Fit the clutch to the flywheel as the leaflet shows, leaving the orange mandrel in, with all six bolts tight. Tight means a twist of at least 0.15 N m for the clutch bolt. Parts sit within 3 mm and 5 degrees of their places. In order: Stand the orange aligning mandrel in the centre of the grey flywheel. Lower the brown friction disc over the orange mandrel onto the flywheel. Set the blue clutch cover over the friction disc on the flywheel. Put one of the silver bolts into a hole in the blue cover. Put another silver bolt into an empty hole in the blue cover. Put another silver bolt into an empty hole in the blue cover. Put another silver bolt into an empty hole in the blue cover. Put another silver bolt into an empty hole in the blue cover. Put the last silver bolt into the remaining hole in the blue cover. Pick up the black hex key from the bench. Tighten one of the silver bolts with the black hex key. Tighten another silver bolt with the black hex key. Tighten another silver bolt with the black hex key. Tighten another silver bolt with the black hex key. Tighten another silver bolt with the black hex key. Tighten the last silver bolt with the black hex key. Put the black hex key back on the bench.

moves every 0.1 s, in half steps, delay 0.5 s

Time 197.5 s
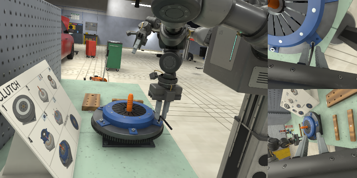C516 R501523513475558423485576563024e576484598 L532573408499600504596500529017e518476354

hold
L500496500
L500490500
L500480500500502500500
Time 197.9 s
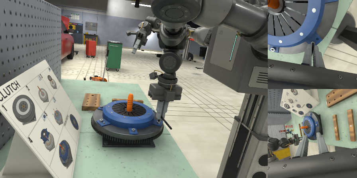C516 R501523513475558423485576563024e576484598 L532574408499600504596500529006e518476354

L500470500502508502500
L500460502505516503500
L500450502509524506500
L500442502512530508500
L500436502512534508500
L499434504512536508500
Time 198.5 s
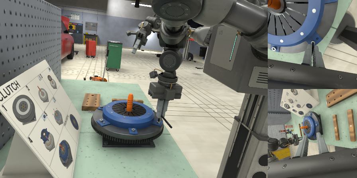C516 R501523513475558423485576563024e576484598 L532572408499600504596500529005e519475354

L499436504514536508500
L499438506514536508500e536466453
L498442511512536510500
L494450523510536512500
